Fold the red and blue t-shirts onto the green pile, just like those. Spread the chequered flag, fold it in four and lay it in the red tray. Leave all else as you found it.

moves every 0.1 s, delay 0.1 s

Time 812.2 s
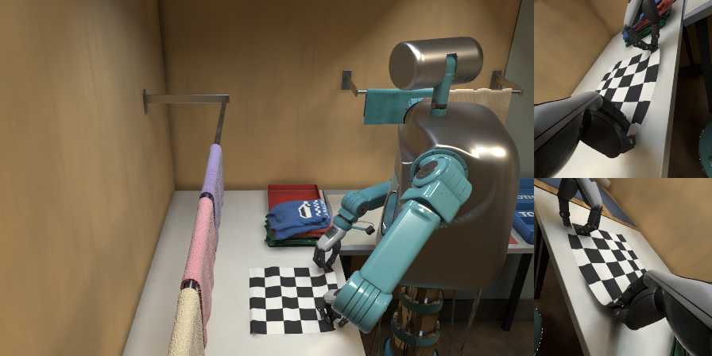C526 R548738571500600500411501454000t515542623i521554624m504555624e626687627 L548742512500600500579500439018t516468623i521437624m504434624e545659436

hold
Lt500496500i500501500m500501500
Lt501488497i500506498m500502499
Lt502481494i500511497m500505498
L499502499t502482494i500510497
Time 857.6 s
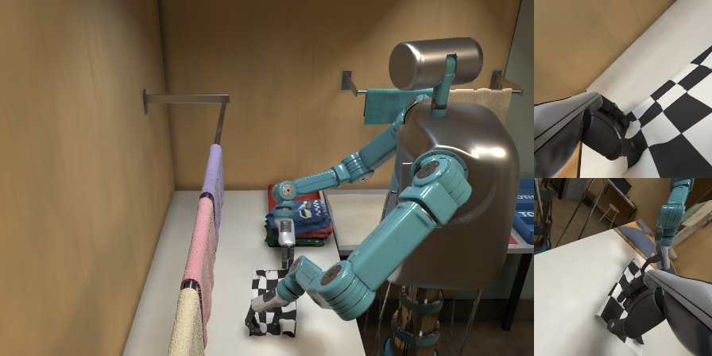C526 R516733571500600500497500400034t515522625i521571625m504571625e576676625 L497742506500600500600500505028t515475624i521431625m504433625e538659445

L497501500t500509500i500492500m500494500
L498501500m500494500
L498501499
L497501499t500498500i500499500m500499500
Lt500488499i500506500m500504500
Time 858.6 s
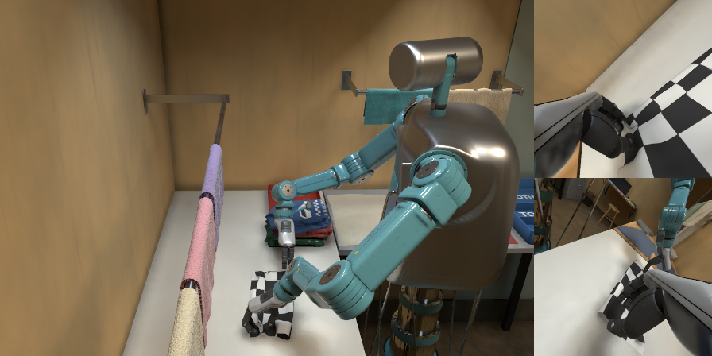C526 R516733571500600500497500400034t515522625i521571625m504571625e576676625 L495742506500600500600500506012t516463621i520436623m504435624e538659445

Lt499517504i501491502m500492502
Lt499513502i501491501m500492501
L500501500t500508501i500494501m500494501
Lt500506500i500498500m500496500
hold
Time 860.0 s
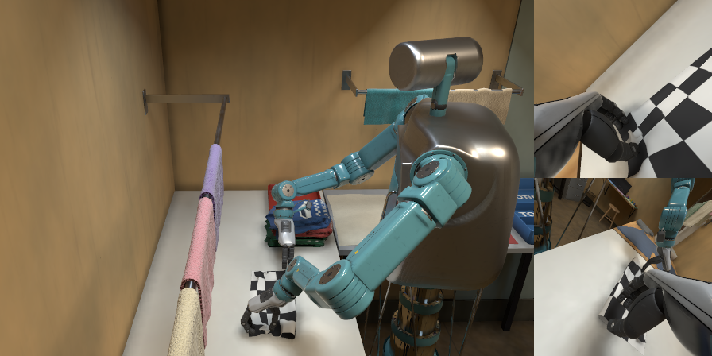C526 R516733571500600500497500400034t515522625i521571625m504571625e576676625 L495742506500600500600500506037t515480624i521428625m504428625e538659445

L501500500t500498500i500501500
L501498500t501493499i500504500m500502500
L500494500500501500500t501489498i500508499m500504499
L500490500500502500500m500504499
L501489501500502500500t499502500i500498500m500501500
L501490501500502500500t499506501m500499501
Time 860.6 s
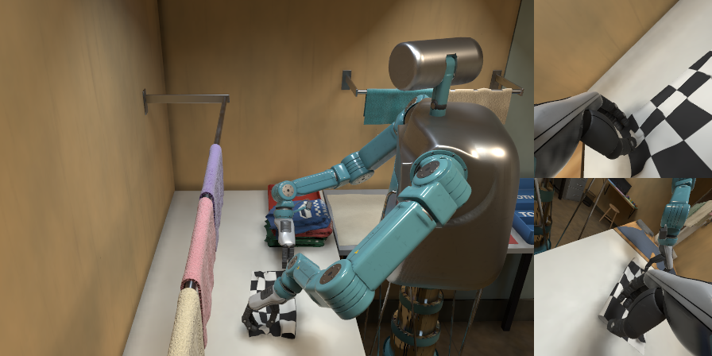C526 R516733571500600500497500400034t515522625i521571625m504571625e576676625 L496739506500600500600500504021t516470623i521435625m504431624e538658444

L501493501
hold
hold
L500500500
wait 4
Lt500499500
L500499502500502500500i500501500
L499498505500504500500
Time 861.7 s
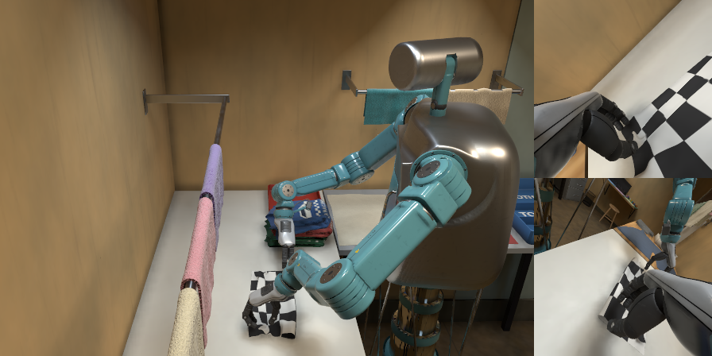C526 R516733571500600500497500400034t515522625i521571625m504571625e576676625 L496737506500600500600500502031t515476624i521430625m504430625e538656443

L498496508500506500500
L498494512500508500500i500499500
R500501500 L498492516500510500500i500500501m500501500
L497491519500512500500i500499500
L497491520500514500500t500496499i500503499m500502499
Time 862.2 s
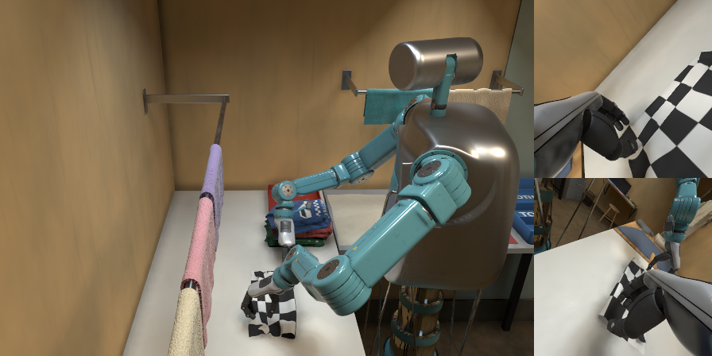C526 R516733571500600500497500400034t515522625i521571625m504571625e576676625 L495734512500600500599500488030t515475624i521430626m504431625e536655444

R500501500 L497492521500515500500t500499500i500502500m500501500
L497494521500515500500i500501500
R500501499t500502500 L497496522500514500500e490494511
Rt500501500i500499500m500499500 L497497522500514500500e490494512
R500501500 L497498523500514500500e491495513
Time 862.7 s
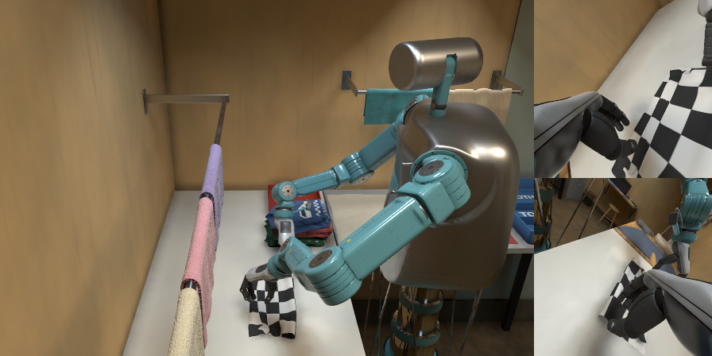C526 R516733571500600500497500400033t515523625i521571625m504571625e576676624 L494731523500600500593500463027t515474624i521432625m504432625e532652448

R500501500 L497499523500515500500e492496514
L497499523501515500500e491495515
R500501500 L497499523501514500500
R500501500 L497500524500514500500
L497500524500515500500
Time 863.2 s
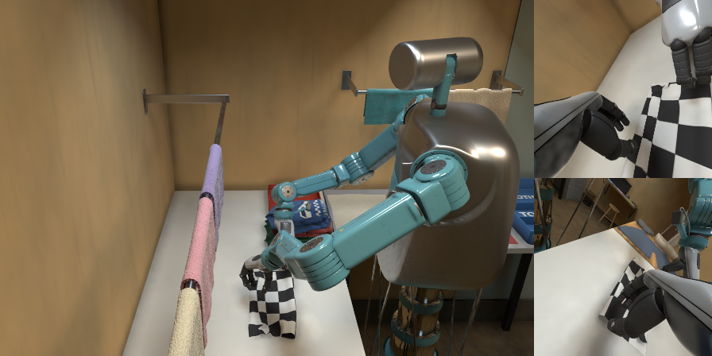C526 R516734571500600500497500400032t515523625i521570625m504570625e576676624 L492730536500600500580500440027t515474624i521432625m504432625e527650456

R500501500t500501500i500499500m500499500 L498500523500515500500
L498499523500514500500
L498499523500514500500
R500501500 L499500522500515500500
L499500521500515500500
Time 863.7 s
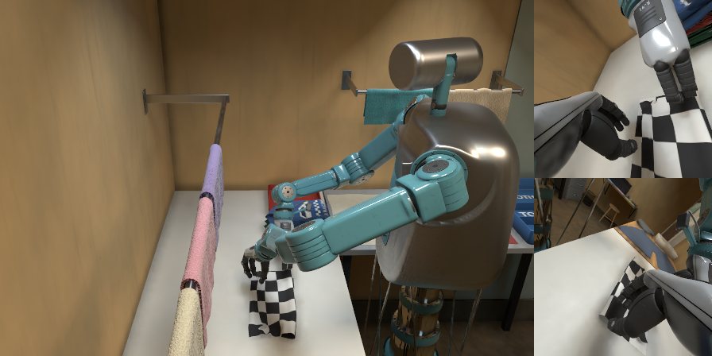C526 R516734571500600500497500400031t515524625i521569625m504570625e576676624 L491730548500600500561500421027t515474624i521432625m504432625e523646466

L500500521500514500500e491484527
R500501499 L500500520501514500500e491482531
L500502519500514500500e495486530
Rt500501500i500499500m500499500 L499503519500514500500e499495527
L500504519500514500500e504509519
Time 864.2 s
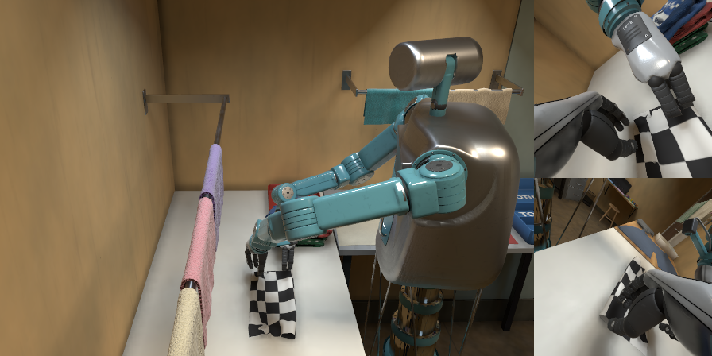C526 R516735570500600500497500400030t515524625i521569625m504569625e576676624 L491731558500600500538500408027t515474624i521432625m504432625e519639481

R500501500 L500504518500515500500e508521512
L502505517500515500500e511526510
L503506516500514500500
L502506513500512500500
R500501500 L502505511500510500500
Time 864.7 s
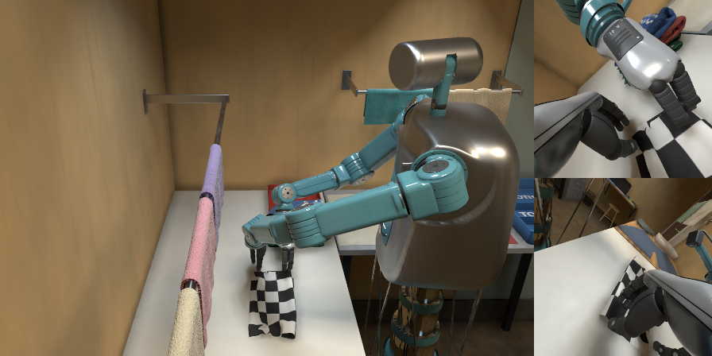C526 R516735570500600500497500400029t515525625i521569625m504569625e576676624 L492734568500600500512500401027t515474624i521432625m504432625e524650491

L502503508500507500500
L501502505500505500500
hold
hold
L500500500
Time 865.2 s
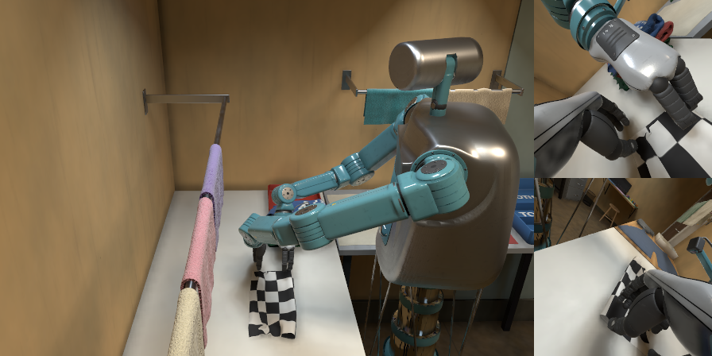C526 R516735570500600500497500400029t515525625i521569625m504569625e576676624 L493735570501600500504500400027t515474624i521432625m504432625e526653495

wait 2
R500501500 L500501500
R501503500 L500503500
R501505500 L500506500
R500506500 L500506500
R500506500 L500506500
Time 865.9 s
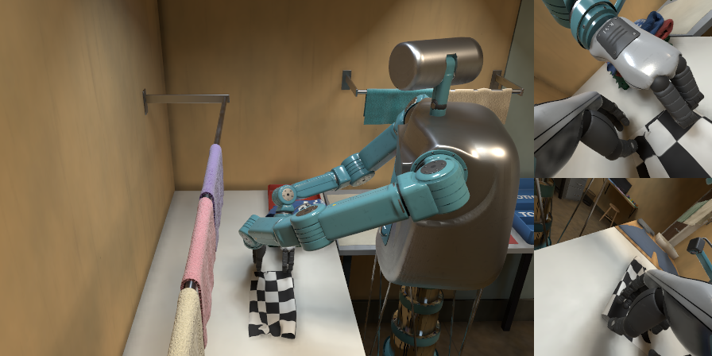C526 R516737570500600500497500400029t515525625i521569625m504569625e576677623 L493737570501600500504500400027t515474624i521432625m504432625e527654496

R500506500 L500506500500500501500
R500505500 L500506500
R500505500499501500500 L500506500
R500506500 L500506500
R500506500 L500506500
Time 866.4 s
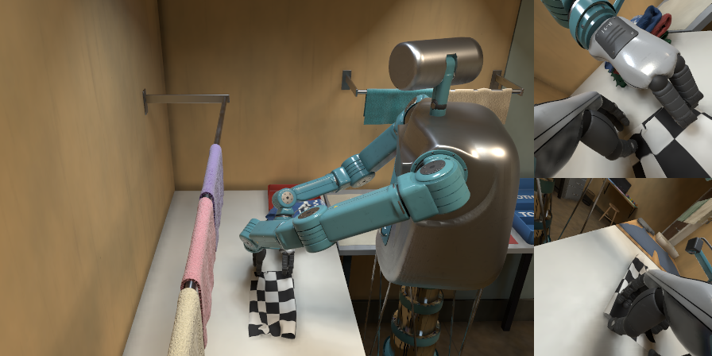C526 R516740570500600499496499400029t515525625i521569625m504569625e577677622 L492740570500600500504500400027t515474624i521432625m504432625e529656498

R500505499 L500506500
R500505499 L500506500
R500506500 L500506500
L500505500
R500500500 L500500500
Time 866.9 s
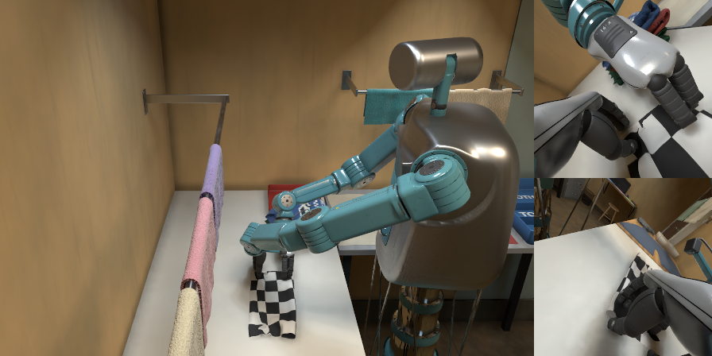C526 R516742570500600499496499400029t516525625i521569625m504569625e576677621 L492742570500600500504500400027t515475624i521432625m504432625e531658500

R500500500
hold
hold
Rt499500499
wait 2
R500501501 Lt500501500
R500502501 L500501500501500500500
R500503500 L500502500
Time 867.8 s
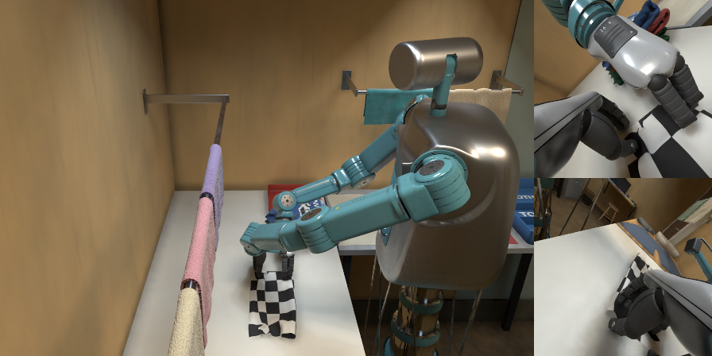C526 R516742570500600499496499400029t515525624i521569625m504569625e577678621 L492742570500600500504500400027t515474624i521432625m504432625e531658500

R500504500i500498500m500499500 Lt500499500i500501500m500502500
Rt501500500i499500500m500500501 Lt500498500m500501500
Rt501506499i499496499m500499499 Lt501493499i500504499m500503499
Rt501513498i499492498m500496499 L500503500t500498500i500502500m500501500
R500503501t502519495i500488497m500494498 Lt500495499i500503499m500502499
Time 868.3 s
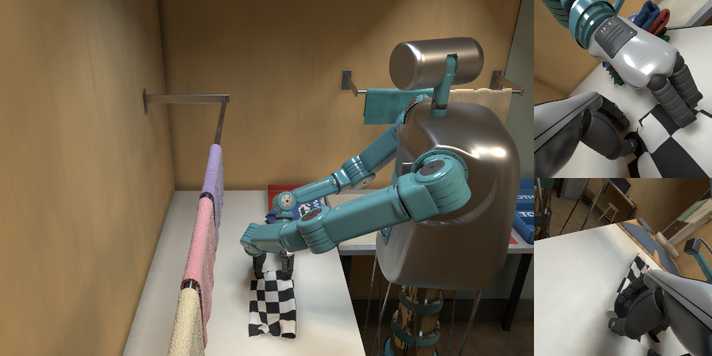C526 R516742570500600499496499400026t515526624i521566625m504567625e576678621 L492742570500600500504500400022t515472624i521435625m504434625e531658500

Lt500502501i500498501m500500501
Rt501511497i500493498m500495499 L501502500t500498500i500501500m500501500
Lt501491498i500505499m500503499
R500502500t500505499i500496499m500497500 Lt501482495i499512497m500506498
Rt500504499 L500502500t501483495m500506498
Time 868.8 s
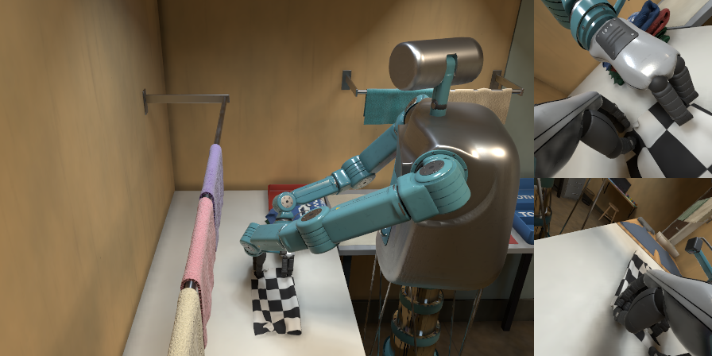C526 R516743570500600499496499400001t517542620i521557623m504560623e576678621 L492742570500600500504500400014t516467623i521438624m504436624e531658500

R500503501t500502500i500497500m500498501 Li500507498m500505499
Rt500500501i500499501m500499501 L500501500t500496499i500503499
R501503501t500497501i500500501m500500501 L500502500t500499500i500502500
Rt499497501i500501501m500500501 Lt500502501i500500501m500500501
Rt499496501i500502501 Lt500504502i500499501m500499501
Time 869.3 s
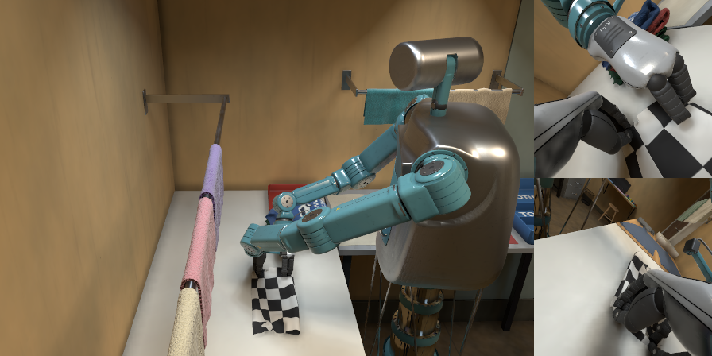C526 R516743570500600499496499400001t516540622i521555623m504558623e576678621 L493743570500600501504501400000t516458621i521444623m504442623e531659500

R500503501t499496501i500503501m500501501 L500503500t500505502i500498501m500499501
Rt500497501 Lt500503501
Rt500502500i500500501m500500501 L500503499t500502501i500499501m500500501
Rt501505499i500497500m500499500 Lt500501501
Rt501511496i500494498m500497499 Lt500495499i500503499m500502500
Rt501512496i500492497m500495499 Lt501488496i500507497m500504499
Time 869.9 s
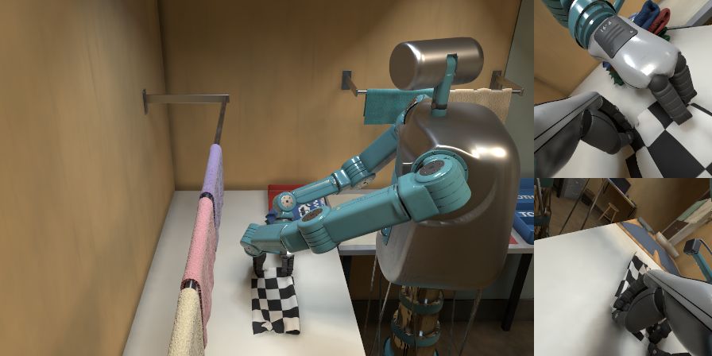C526 R516742570500600499496499400001t516540622i521555624m504558624e576678621 L492743571500600501504501400001t516460622i521445624m504443624e531659501

R501503502t501512496 L500503499t501488495i500508497m500505498
L500502499
Rt501513495i499491497m500496498 Lt501489496
Li499508497m500501500
L501503499
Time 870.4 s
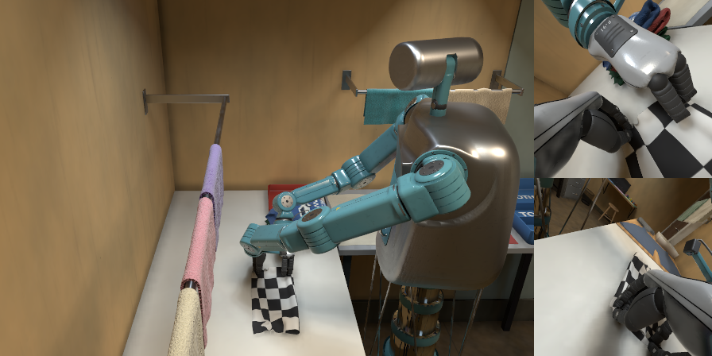C526 R516742570500600499496499400000t516541622i521555624m504555624e576678621 L492743571500600501504501400000t516456621i521445624m504447622e531659500

Rt501514495 Lt501490496i499509497m500502500
hold
Lt502489496
Ri499490496m500496499 Li499509497
Lm500502499
Lt502488495i499510496
Rm501496498 Li500510496m500503499
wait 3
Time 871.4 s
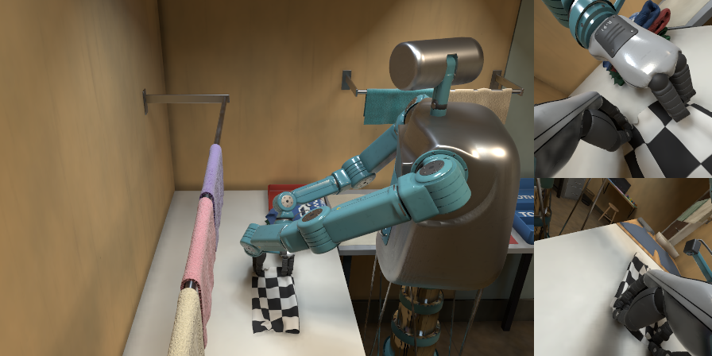C526 R516742570500600499496499400000t515541623i520555624m504554624e577678621 L492742571500600501504501400000t515456622i521446624m504449623e531659500

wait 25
R500501501 L501501498
R500499501501500500500 L501499498499501500500
R500494500i500489496 L500494498
R500489499t502514494 L500488498
R500485498 L501484497
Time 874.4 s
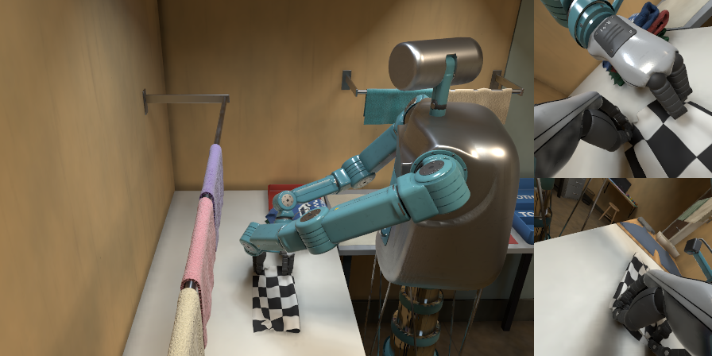C526 R516740570500600500496500400000t516541623i520555625m505554624e577677622 L492740570499600500504500400000t515456622i521446624m504449623e529657497

R500483497501499500500 L501483495499500500500
R500482496t501515494 L501483493
R500483494500500501500m500496499 L501483492500500499500
R501483491500500502500 L500483490
R501484488500500502500 L500482488501500500500
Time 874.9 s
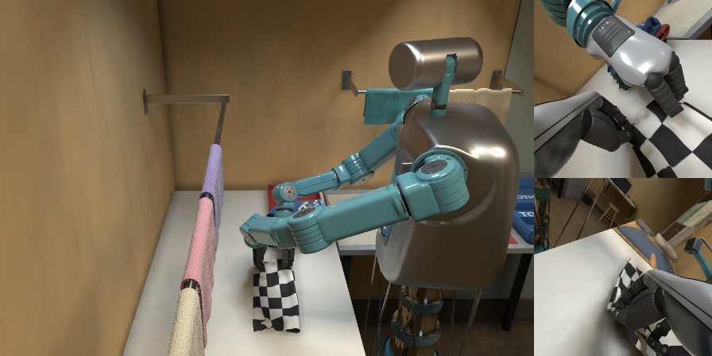C526 R516732568499600501497501400000t516540623i521555625m504554624e576676624 L493732567500600500504500400000t515456622i521446624m504449623e525652490

R501484486500500502500 L500484486501500500500
R500485484500500502500 L500485485e493486480
R500486484500501502500 L500486485501500499500e495488480
R501487485500501502500 L501487485502500499500e497491479
R501488485500501502500 L501488484503500500500e499493478
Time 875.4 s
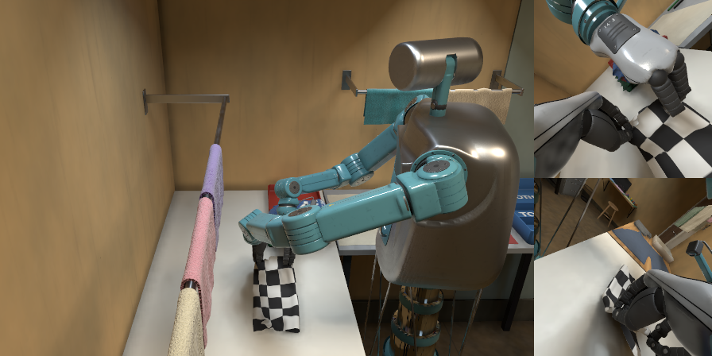C526 R516724560495600501496501400000t516540623i521554625m504553624e575676623 L493724560500600501504501400000t515456622i521446624m504449623e521645479

R500489484500502502500 L500489485503500500500e500494479
R500491485501502502500 L500491486502501500500
R500493488 L500494488502501500500
R500495492 L500496491
R500497495500501501500 L500497494
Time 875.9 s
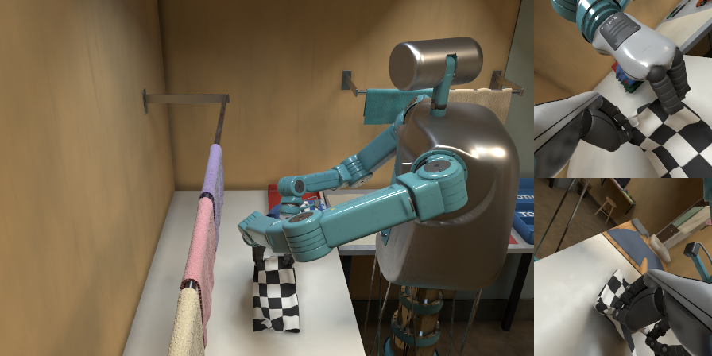C526 R516719553492600502494502400000t516540623i521554625m504553624e574676619 L493719552499600506503506400000t515456622i521446624m504449623e521642468

R500499497
hold
hold
hold
hold
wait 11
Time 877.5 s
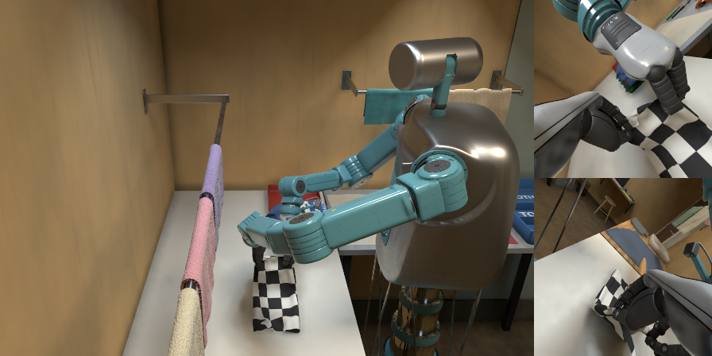C526 R516719552491600502493502400000t516540623i521554625m504553624e574676619 L493718552499600506503506400000t515456622i521446624m504449623e521642467

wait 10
R500498498 L500499497501500500500
R500497495 L500497495
R500495492 L500495492501499499500
R501494490501501500500 L500494490502499499500
R501493486501501501500 L500494487503500500500
R501493483501501501500 L501493484503500500500
